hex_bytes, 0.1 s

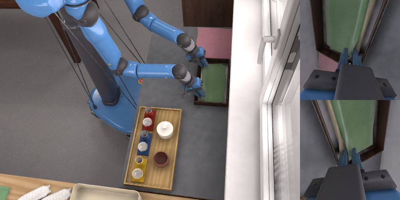R 66 1441 907, 47 88 -8, 87 -47 -14, 14. L 98 1440 1104, 46 88 -8, -87 47 14, 14. Base. Camera 1479, -12 84 52, 99 14 0

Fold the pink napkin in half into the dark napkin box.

7F880F7C3800800800D9B8057FA7C4800800800D94800800800
